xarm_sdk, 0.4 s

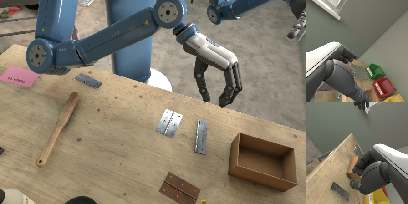R 683 -62 123, 47 -10 -88, 61 75 24, 24, tips 21 44 177, 30 89 178, 5 90 178, -18 90 173, -39 92 155. L 707 262 256, 65 -72 -24, -75 -66 -1, 136, tips 21 15 175, 30 -148 177, 6 -149 178, -18 -150 173, -40 -147 146. Camera 967 -446 631, -53 32 -79, 44 90 7
right.set_servo_cartesian([682.6, -62.2, 123.1, 164.7, 24.2, 134.7])
right.set_gripper_position(150)
right.move_thumb(21.0, 44.2, 176.7)
right.move_index(30.0, 89.3, 178.3)
right.move_middle(5.2, 89.7, 178.4)
right.move_ring(-18.0, 89.8, 172.9)
right.move_little(-39.4, 92.5, 155.3)
left.set_servo_cartesian([706.9, 261.9, 256.3, -178.6, -76.2, -49.7])
left.set_gripper_position(850)
left.move_thumb(21.3, 15.4, 175.3)
left.move_index(29.9, -148.4, 177.0)
left.move_middle(5.7, -149.0, 177.9)
left.move_ring(-17.8, -149.9, 172.6)
left.move_little(-39.9, -147.1, 145.8)

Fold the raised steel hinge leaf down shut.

finish()
